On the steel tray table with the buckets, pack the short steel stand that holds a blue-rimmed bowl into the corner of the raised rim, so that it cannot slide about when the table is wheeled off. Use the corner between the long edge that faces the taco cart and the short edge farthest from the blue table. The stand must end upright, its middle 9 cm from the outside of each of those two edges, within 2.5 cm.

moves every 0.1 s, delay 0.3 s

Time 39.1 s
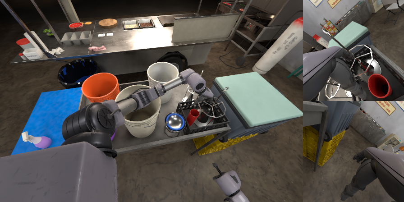C554 R612712255500600500598500518096t515488623i526605624m505606625r484606622l460602603e526636203 L586654356500600500402500482096t515512623i526395624m505394625r484394622l460398603e485626342 E579554

hold
R507497496501502497500t500503501i500497501m500496500r500496500l501497501 L498497503501501499500
R518492489502506492500t500507501i499493501m500493500r501493500l501495503 L496492507503503497500
R526488482503508487500t500510501i499490501m500490500r501490500l501493503 L493485510505505495500
R530484479505509484500t500511500i499490500m500490500r501490500l501494503 L492479512506506493500
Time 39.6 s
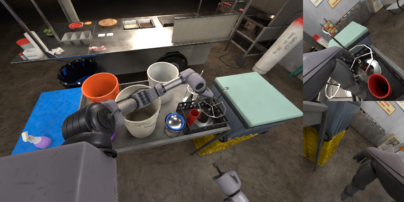C554 R614711254502600500598498517096t515488623i526605625m505605625r484605622l461601604e526637203 L586654356501600500402501483096t515512623i526395624m505394625r484394622l460398603e485625343 E579554

R530480478506508484500t500510500i499491500m500489500r501490500l501495502 L490476513507507493500
R531477478506508483500t500510500i499490500m500489500r501490500l501494502 L489473511509509493500
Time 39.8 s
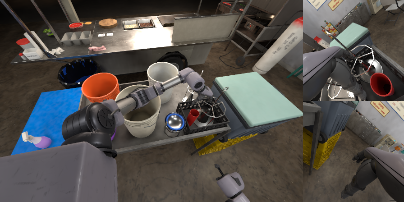C554 R618709252508600502599492513092t515493624i525599626m505601625r484601622l461598605e526637202 L585652358503600503401503485096t515512623i526395624m505394625r484394622l460398603e484625344 E579554

R529476478506507482500t500511500i499490500m500489500r501490500l502492502 L489471508509510492500
R526474479507505482500t500511500i499490500m500489500r501489500l502491501 L489471505509510492500
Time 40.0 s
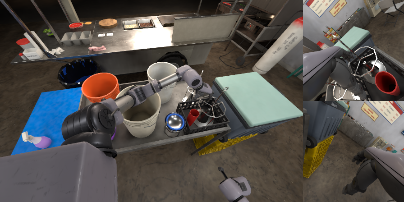C554 R626704246522597505597478505075t515502624i525591626m505592625r485592622l462593607e525639199 L583645361510599509401511491096t515512623i526395624m505394625r484394622l460398603e478621349 E579554

R524471478507504482500t500501500i500501500m500499500r500494500l502492501 L489471502508510493500
R523469479507503482500t500511499i500495499m500497499r500495500l502492500 L491471498508510494500
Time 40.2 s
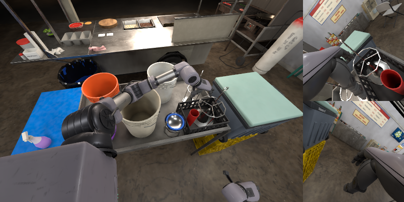C554 R633699242535593508594465498062t515508624i524585626m505585625r486586622l463589609e525640197 L581639363516598515401517499096t515512623i526395624m505394625r484394622l460398603e473617352 E579554

R520468481507501482500t499500500i500498500m500498500r500499500l500499500 L491471495508511494500
R517466481508500482500t500503500i500495500m500495500r500497500l501497500 L491471491508511494500
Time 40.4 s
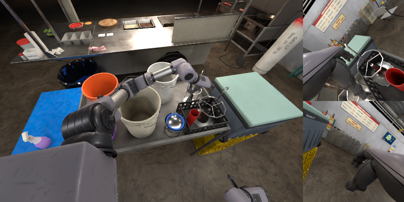C554 R639693237547587512588453494053t515513624i524581626m505580625r486580622l465582609e524641194 L579633364523595519403522508096t515512623i526395624m505394625r484394622l460398603e468612356 E579554

R513465483508498482500t500507499i500496500m500498500 L492474489507511495500
R510464484508496482500t502523496i499489498m500495499 L493476487507511496500
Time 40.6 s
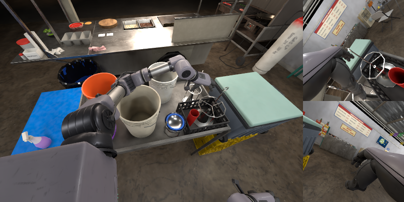C554 R642688234555582514583445491049t515516624i523580625m505581625r486578622l465579609e524642193 L578628364527594522404524515096t515512623i526395624m505394625r484394622l460398603e466610357 E579554

R507462485507494483500t500501500i500498500m500499500 L494479486506510496500
R504461486507492483500t500492501i500502500 L495484487504508497500
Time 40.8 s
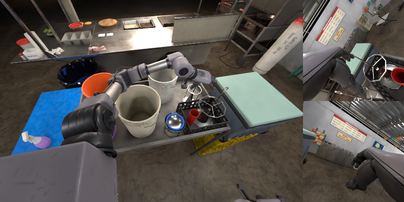C554 R647678230568571520573433488045t515518624i523577626m505577625r487577622l465578609e523644189 L576621361534590526408528526096t515512623i526395624m505394625r484394622l460398603e460602361 E579554

R500464489506491485500 L497490492502505498500
R496469492506490488500
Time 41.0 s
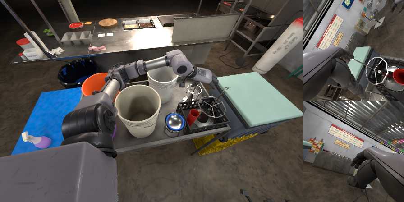C554 R649670227575561527565425487028t516530622i523571625m505575625r487576622l466577609e522645186 L574616358539588528411529534096t515512623i526395624m505394625r484394622l460398603e457597363 E579554

R493470493505489489500i500501500e494505488
R489468494504487489500e492505491 L500500500
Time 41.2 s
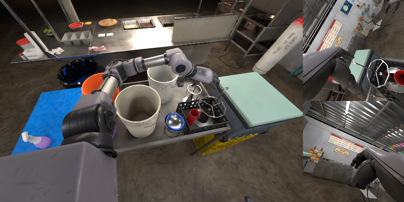C554 R649662225579550535557419488042t515519624i523575625m505576625r487576622l466577609e521646183 L574614356542587527413530538096t515512623i526395624m505394625r484394622l460398603e456594364 E579554

R485469495503484490500 L500500500
R481473496501482493500
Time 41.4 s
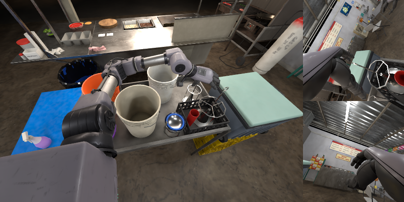C554 R648657224580545540553416488043t515518624i523576625m505576625r487576622l466577609e521646181 L574613356542587527413530539096t515512623i526395624m505394625r484394622l460398603e456593364 E579554

R478476496500481495500
R475481498499481498500
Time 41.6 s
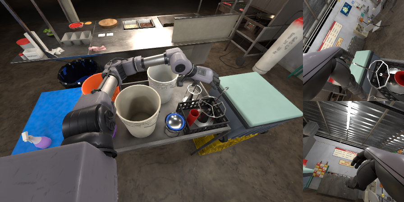C554 R645649223577536552546412493044t515517624i523576625m505576625r487576622l466577609e519648177 L574613356542587527413530539096t515512623i526395624m505394625r484394622l460398603e456593364 E579554

R474485497497481500500
R472490496495482503500
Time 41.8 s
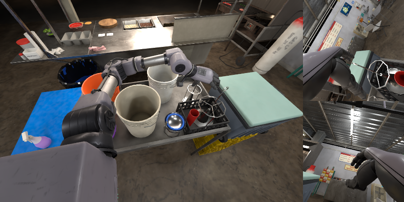C554 R640643223571533562543410499044t515517624i523576625m505576625r487576622l466577609e517649174 L574613356542587527413530539096t515512623i526395624m505394625r484394622l460398603e456594364 E579554

R472494494493483506500
R472499493492484508500
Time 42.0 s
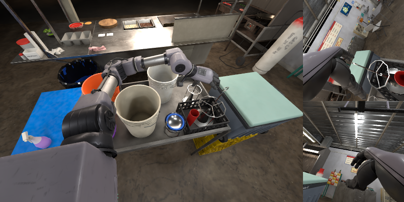C554 R634640222562535570543410507044t515517624i523576625m505576625r487576622l466577609e516649170 L574613356542587527413530539096t515512623i526395624m505394625r484394622l460398603e456594364 E579554

R472501491491486510500
R473504489489489512500
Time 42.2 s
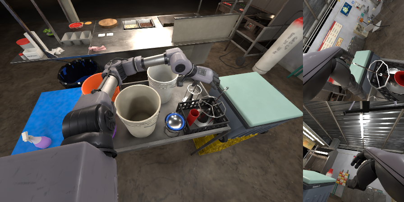C554 R627639222551541576545412517044t515517624i523576625m505576625r487576622l466577609e514650166 L574613356542587527413530539096t515512623i526395624m505394625r484394622l460398603e456594364 E579554

R475506487489491513500
R476506484488493514500
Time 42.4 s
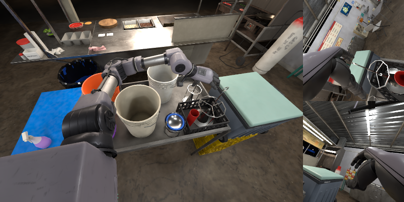C554 R623639220543547577547415525044t515517624i523576625m505576625r487576622l466577609e513650164 L574613356542587527413530539096t515512623i526395624m505394625r484394622l460398603e456594364 E579554

R476507482488495514500
R478507481488498515500
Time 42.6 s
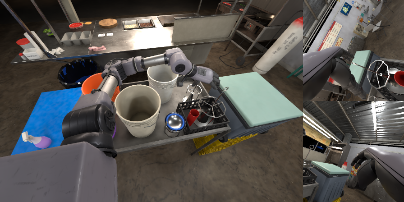C554 R615641217530559575554424537044t515517624i523576625m505576625r487576622l466577609e511650159 L574613356542587527413530539096t515512623i526395624m505394625r484394622l460398603e456594364 E579554

R480507480488500515500
R481506478487503515500
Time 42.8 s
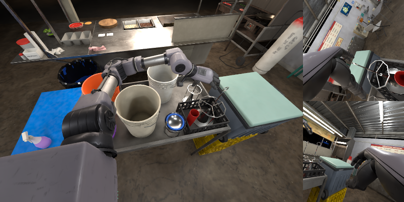C554 R609643213521568570560434546044t515517624i523576625m505576625r487576622l466577609e510650155 L574613356542587527413530539096t515512623i526395624m505394625r484394622l460398603e456594364 E579554

R481505477487504514500
R482504476488506514500
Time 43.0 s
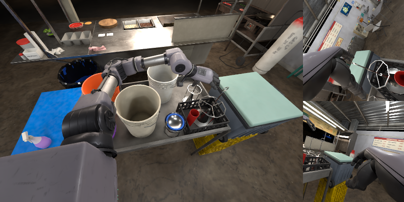C554 R605645209513576564567445551044t515517624i523576625m505576625r487576622l466577609e508650152 L574613356542587527413530539096t515512623i526395624m505394625r484394622l460398603e456594364 E579554

R483504476489507513500
R485502477490508512500
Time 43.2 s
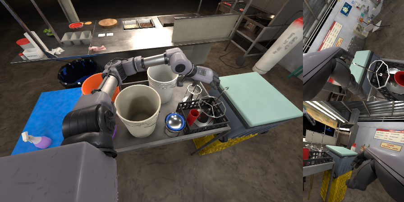C554 R600646204506582557574458553044t515517624i523576625m505576625r487576622l466577609e507650149 L574613356542587527413530539096t515512623i526395624m505394625r484394622l460398603e456594364 E579554

R488501481491508509500
R493500489495505505500
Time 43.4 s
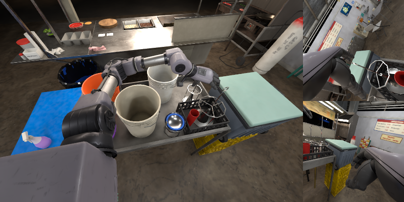C554 R596647198501587550580470552044t515517624i523576625m505576625r487576622l466577609e506649146 L574613356542587527413530539096t515512623i526395624m505394625r484394622l460398603e456594364 E579554

hold
hold
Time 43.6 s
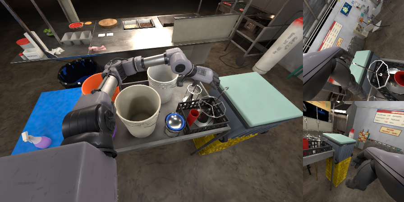C554 R594648194498590544585479548044t515517624i523576625m505576625r487576622l466577609e505649144 L574613356542587527413530539096t515512623i526395624m505394625r484394622l460398603e456594364 E579554

hold
hold
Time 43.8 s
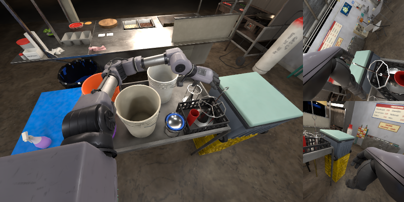C554 R593648193497590543586481547044t515517624i523576625m505576625r487576622l466577609e504649144 L574613356542587527413530539096t515512623i526395624m505394625r484394622l460398603e456594364 E579554

hold
B500499505
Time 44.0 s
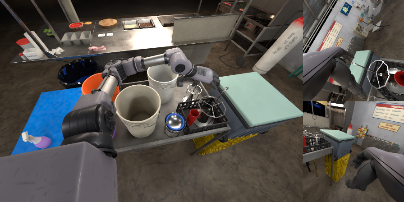C554 R593648193497590543586481547044t515517624i523576625m505576625r487576622l466577609e505649144 L574613356542587527413530539096t515512623i526395624m505394625r484394622l460398603e456594364 E579554

B500498512
B500497521
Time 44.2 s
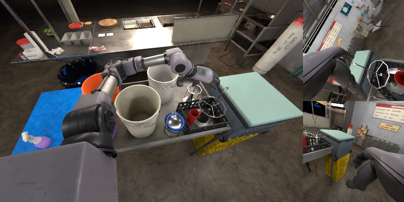C554 R593648193497590543586481547044t515517624i523576625m505576625r487576622l466577609e505649144 L574613356542587527413530539096t515512623i526395624m505394625r484394622l460398603e456594364 E579554

B500497529
B500496538
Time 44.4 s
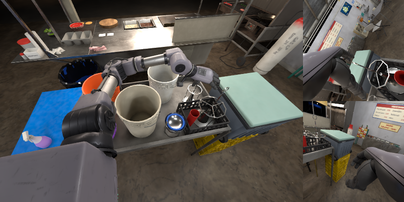C554 R593648193497590543586480547044t515517624i523576625m505576625r487576622l466577609e504649144 L574613356542587527413530539096t515512623i526395624m505394625r484394622l460398603e457594364 E579554

B501494545
B501493551
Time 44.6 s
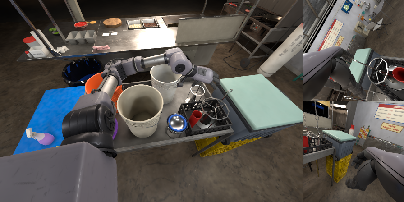C554 R593648193497590543586481547044t515517624i523576625m505576625r487576622l466577609e505649144 L574613356542587527413530539096t515512623i526395624m505394625r484394622l460398603e456594364 E579554

B501492559
R500500500 B500492565
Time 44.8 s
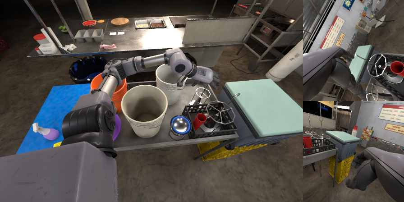C554 R593648193497590543586481547044t515517624i523576625m505576625r487576622l466577609e505649144 L574613356542587527413530539096t515512623i526395624m505394625r484394622l460398603e456593364 E579554

B501491569
B501490576
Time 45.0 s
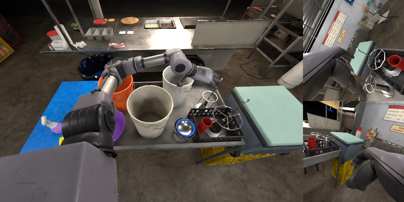C554 R593648193497590543586481548044t515517624i523576625m505576625r487576622l466577609e505649144 L574613356542587527413530539096t515512623i526395624m505394625r484394622l460398603e456593364 E579554

B501490578
B501490581
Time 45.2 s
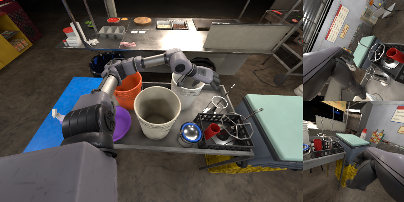C554 R593648193497590543586481548044t515517624i523576625m505576625r487576622l466577609e505649144 L574613356542587527413530539096t515512623i526395624m505394625r484394622l460398603e456593364 E579554

B501489583
B501489585
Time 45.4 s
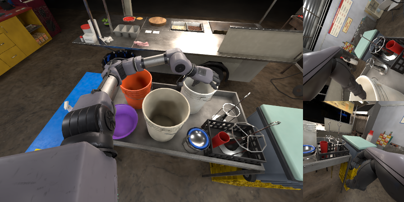C554 R593648193497590543586481548044t515517624i523576625m505576625r487576622l466577609e502649143 L574613356542587527413530539096t515512623i526395624m505394625r484394622l460398603e460593365 E579554

B501489585
B502489585
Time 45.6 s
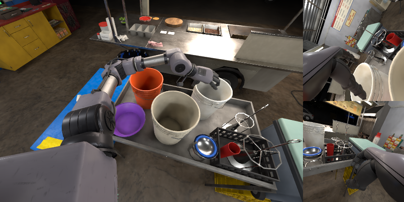C554 R593648193497590543586481548044t515517624i523576625m505576625r487576622l466577609e505649144 L574613356542587527413530539096t515512623i526395624m505394625r484394622l460398603e456593364 E579554

B502489585
B501490582
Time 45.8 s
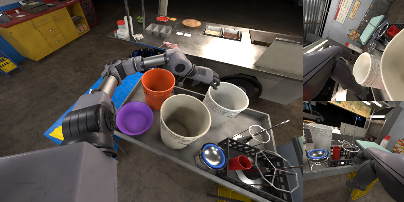C554 R593648193497590543586481548044t515517624i523576625m505576625r487576622l466577609e505649144 L574613356542587527413530539096t515512623i526395624m505394625r484394622l460398603e456593364 E579554

B501490578
B501490576
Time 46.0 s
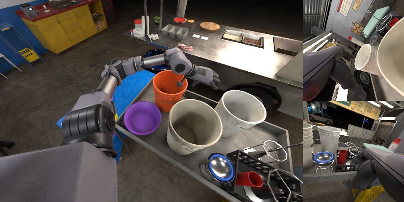C554 R593648193497590543586481548044t515517624i523576625m505576625r487576622l466577609e505649144 L574613356542587527413530539096t515512623i526395624m505394625r484394622l460398603e456593364 E579554

B501491571
B501492566
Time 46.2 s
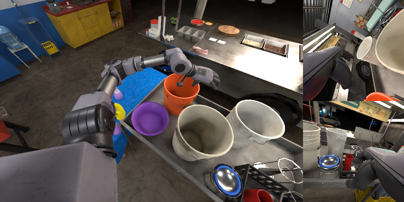C554 R593648193497590543586481548044t515517624i523576625m505576625r487576622l466577609e502649143 L574613356542587527413530539096t515512623i526395624m505394625r484394622l460398603e460593365 E579554

B500492560
B500493554
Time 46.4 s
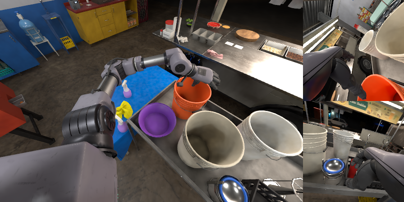C554 R593648193497590543586481548044t515517624i523576625m505576625r487576622l466577609e505649144 L574613356542587527413530539096t515512623i526395624m505394625r484394622l460398603e456593364 E579554

B500494546
R500500500500500500500 B501495539
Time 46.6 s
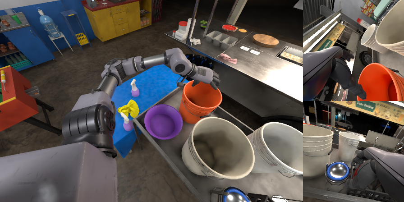C554 R593648193497590543586481548044t515517624i523576625m505576625r487576622l466577609e505649144 L574613356542587527413530539096t515512623i526395624m505394625r484394622l460398603e456593364 E579554

B501496531
B500497523
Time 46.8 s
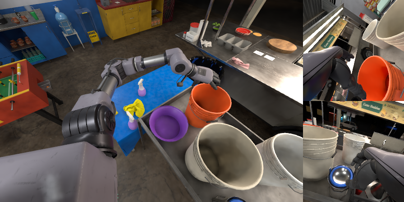C554 R593648193497590543586481548044t515517624i523576625m505576625r487576622l466577609e505649144 L574613356542587527413530539096t515512623i526395624m505394625r484394622l460398603e456593364 E579554

B500498515
hold
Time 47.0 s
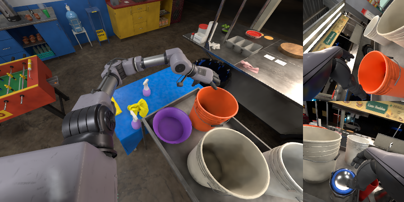C554 R593648193496590543586481548044t515517624i523576625m505576625r487576622l466577609e505649144 L574613356542587527413530539096t515512623i526395624m505394625r484394622l460398603e456593364 E579554

hold
hold
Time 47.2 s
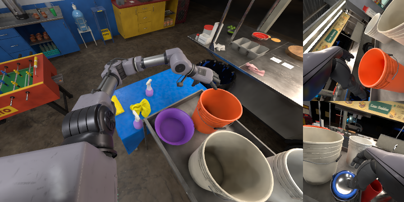C554 R593648193496590543586481548044t515517624i523576625m505576625r487576622l466577609e505649144 L574613356542587527413530539096t515512623i526395624m505394625r484394622l460398603e456594364 E579554

hold
hold
